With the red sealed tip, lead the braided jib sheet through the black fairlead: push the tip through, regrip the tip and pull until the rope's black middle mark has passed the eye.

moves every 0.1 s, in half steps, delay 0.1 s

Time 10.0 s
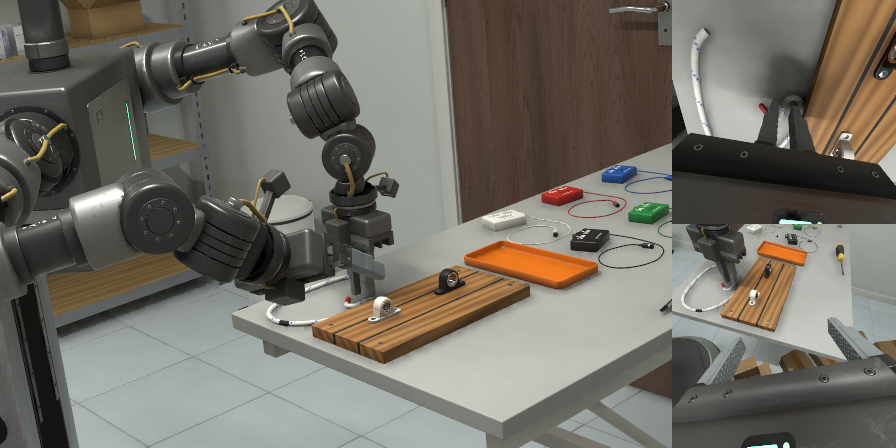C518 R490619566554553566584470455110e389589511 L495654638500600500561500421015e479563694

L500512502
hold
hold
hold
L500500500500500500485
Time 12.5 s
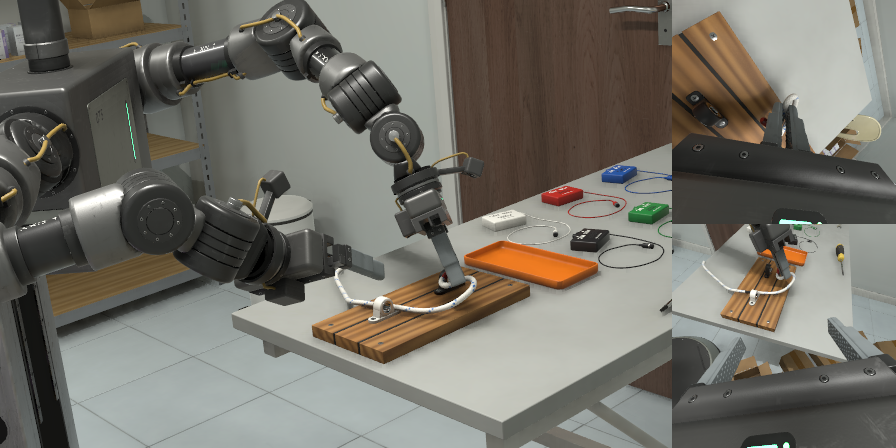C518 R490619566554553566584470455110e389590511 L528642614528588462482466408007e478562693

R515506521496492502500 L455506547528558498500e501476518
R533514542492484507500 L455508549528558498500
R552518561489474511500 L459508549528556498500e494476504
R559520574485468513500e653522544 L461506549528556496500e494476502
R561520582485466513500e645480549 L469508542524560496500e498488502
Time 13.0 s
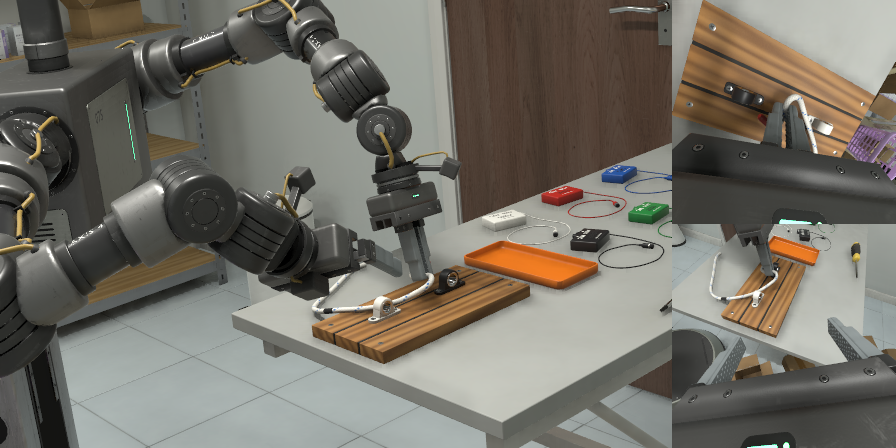C518 R496622573544558569590472466110e407601515 L516644627514596475434490426007e478555697

R559518580485468511500e636458555 L480510537520560497500e500500498
R559518576483468511500e626446564 L494514530518560497500e502510496
R561520576483468511500e623434576 L504516524516562497500e501516492
R561522576485468513500e620422594 L511518517512560497500e501518490
R559522574485468513500e616418613 L515516515510554497500e503522492
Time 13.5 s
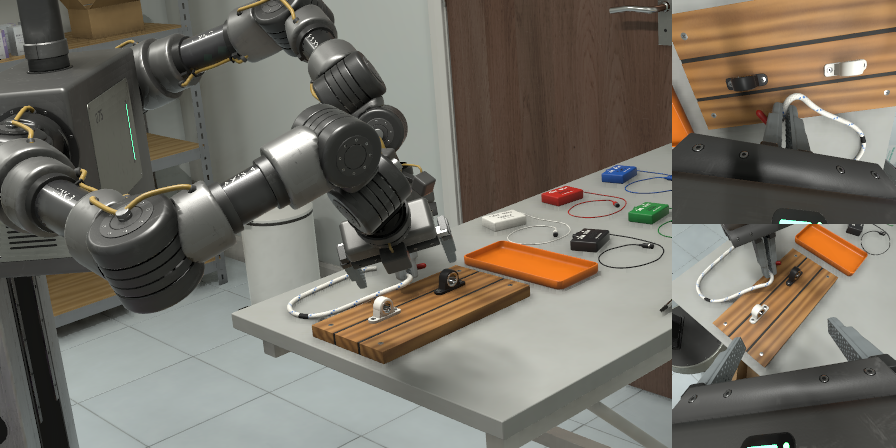C518 R512628595515571569598480500110e444590532 L512647636507599487404503473007e478555697

R557520568485470511500e605418629 L513512511506542498500e504518494
R550520563487472509500e592424646 L509508507504530498500e500510494
R544518555489476509500e576440655 L504504504504518498500e500506494
R541514545488480507500e560456652 L502502502502508498500
R528508526492488503500e531480600
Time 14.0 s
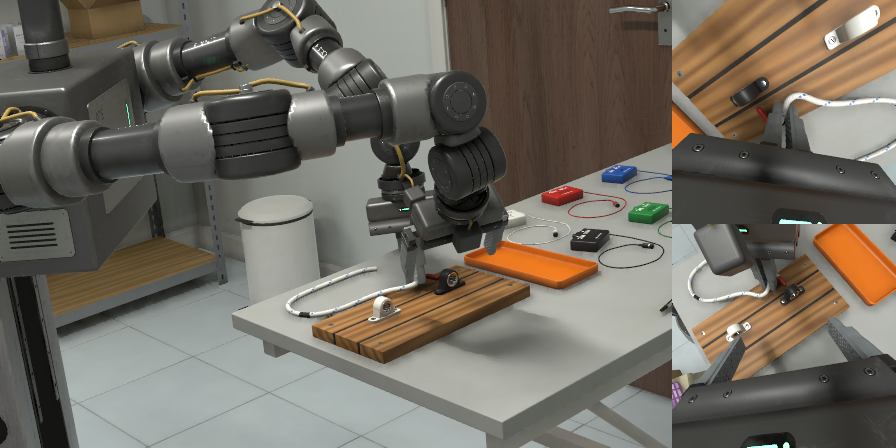C518 R527633613488579561595492529110e471570569 L515650638505599491400506508007e479559695

Re509498542
hold
hold
hold
hold
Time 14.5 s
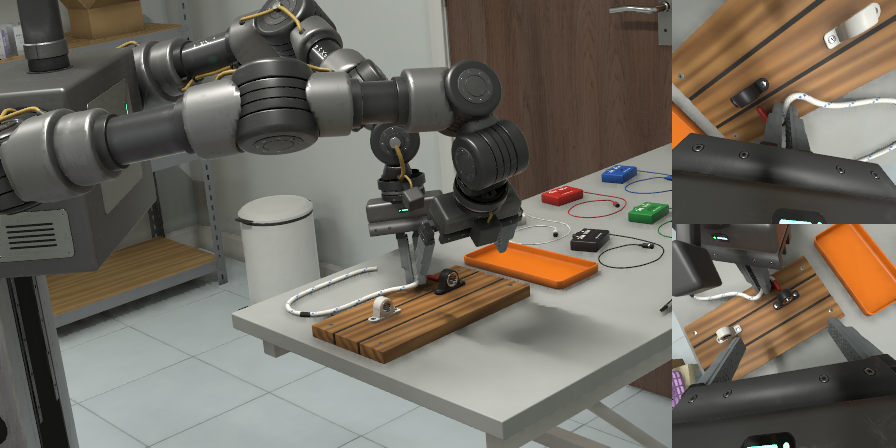C518 R530634616484580557594494534110e475567582 L515650638506599491401506509007e479559695

R500500504
hold
R498500502 L498500500
hold
hold
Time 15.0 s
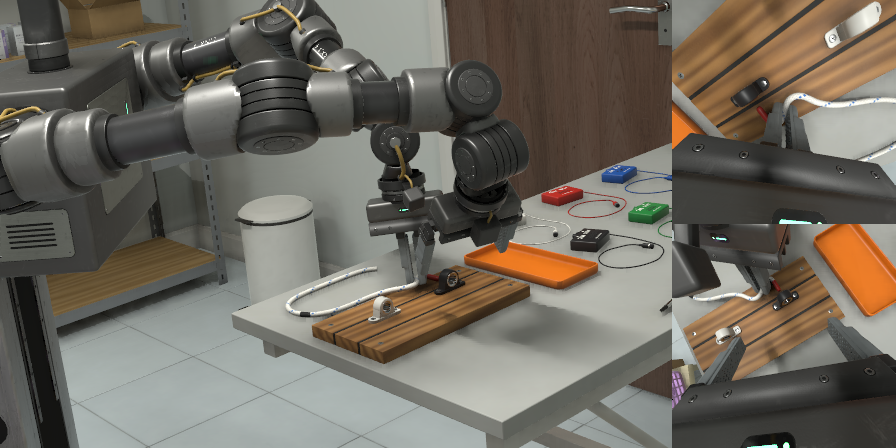C518 R530634617484580557594494534110e475567582 L515650639506599491401506508007e479559696

hold
R500500500500500500460 L504494496
R500500500500500500460 L507488491
R500500500500500500460 L511490487
R500500500500500500460 L513496487500502500500
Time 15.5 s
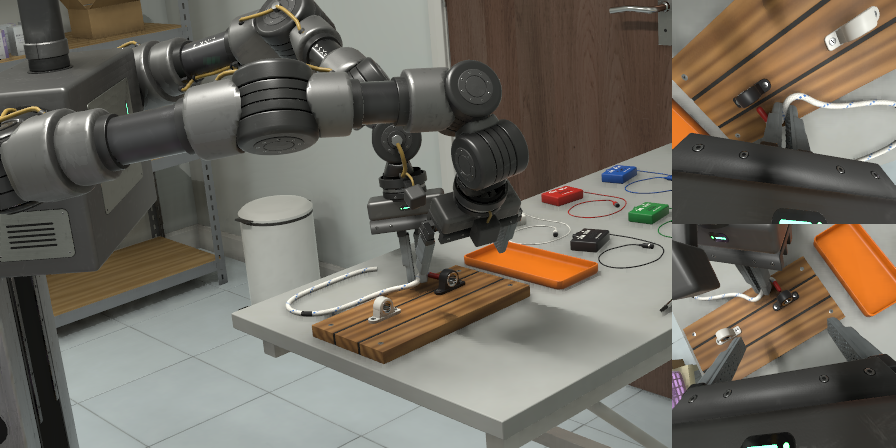C518 R530634617484580557594495534102e475568582 L516649638505599491401506509007e478559694

R500500502500500500460 L511500487500506500500
R500500502500500500464 L507500490500512498500
L506500494502520498500
L506498494500528496500e497506488
L504500494498532494500
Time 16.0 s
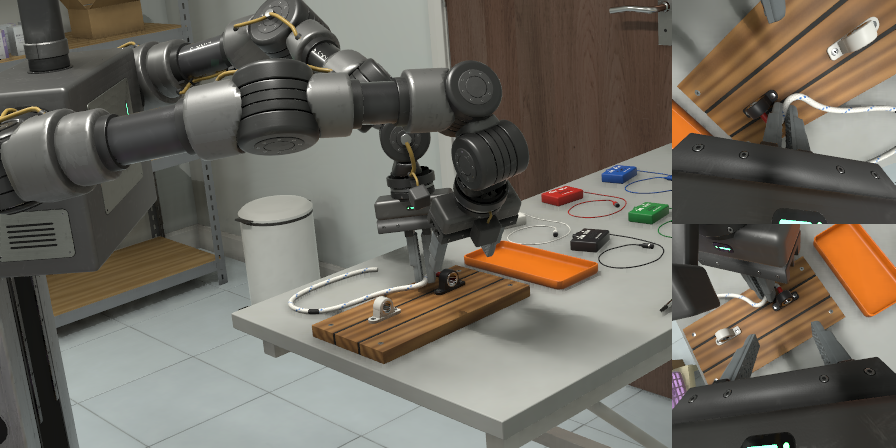C518 R530634617484580557594495534066e475568582 L519648635505599491402507520007e476561689

L500500498496534494500
L498500502495536492500e512494525
L498498502495536492500
L498500502495536492500
L498500502495536492500
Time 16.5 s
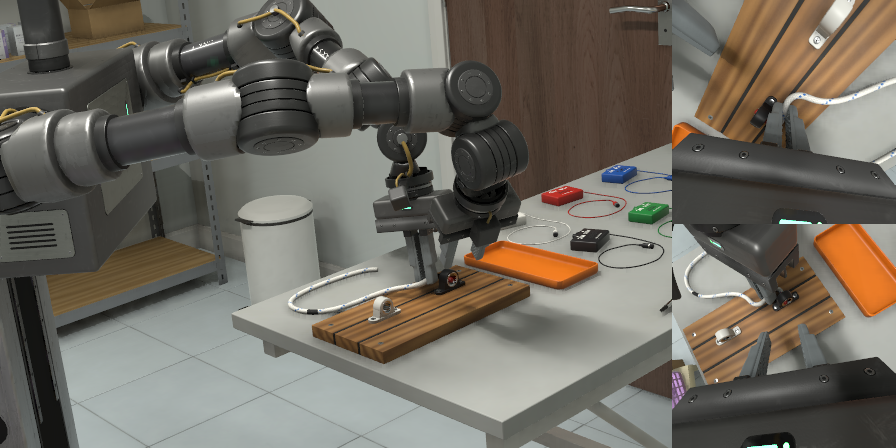C518 R530634617484580557594495534037e475568582 L519648634508599485415514550007e478559695

L498500502495536492500
R500500500498498500500 L498498502495536492500e510494523
R500504506498494496500 L500498502495534490500
R501508516495488492500 L500500500495534490500
R499512520493484490500e498490502 L502500500495536490500
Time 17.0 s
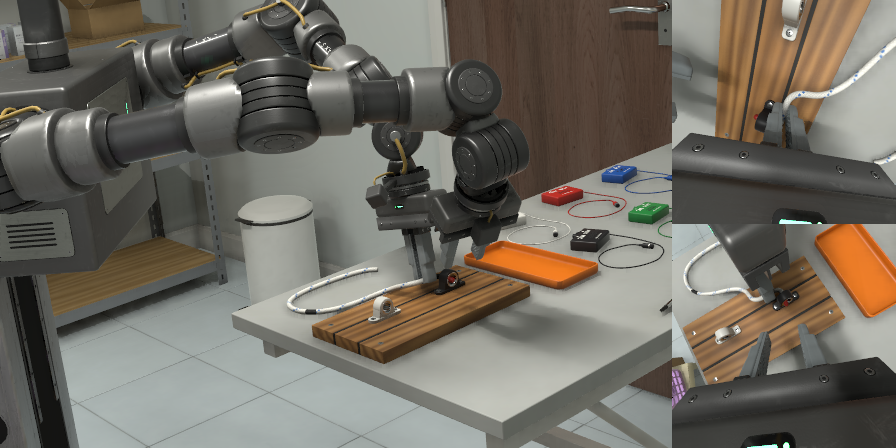C518 R530635618484581556593493537037e476567583 L519649635510597478438523575007e481557701

R502510524493482488500e498484498 L502500500495534490500
R502512524493480486500e498486502 L502500500495534490500
R502512524493480486500e499486510 L504500500497534488500
R502514524493480488500e501486512 L504502502497532488500
R502512524495482488500 L502500502497530490500
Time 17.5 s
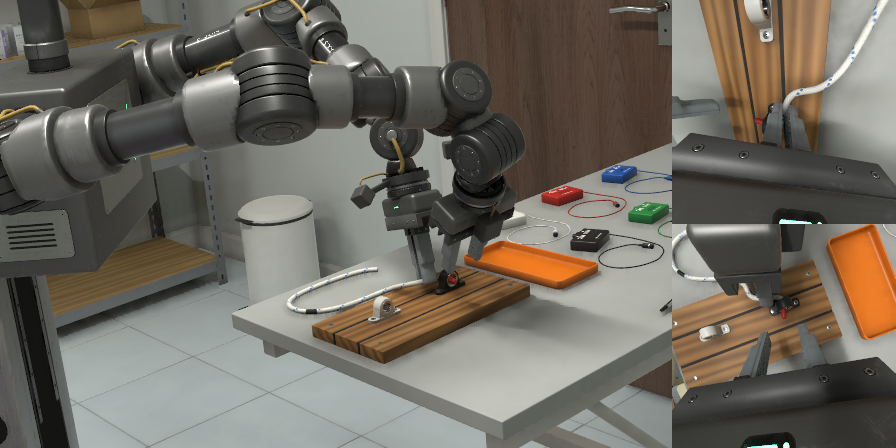C518 R531638623484586548584487552037e475564584 L519649634511595472465530589007e481555704

R501510518495486488500 L502500502497524492500
R501508514495488492500 L502500500498518494500
R501504508498492496500
hold
L500500502500500500500
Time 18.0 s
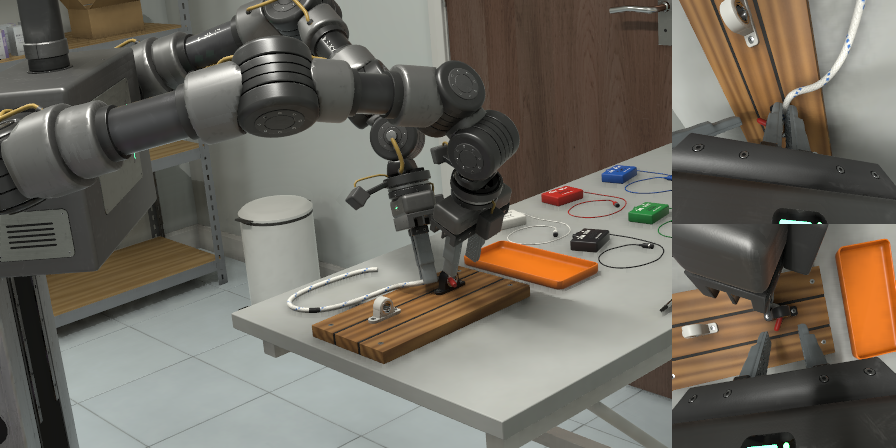C518 R531641628485589542576483563037e476562588 L520649635512594468485534593007e482554706

hold
hold
hold
R500500498 L500498498
hold
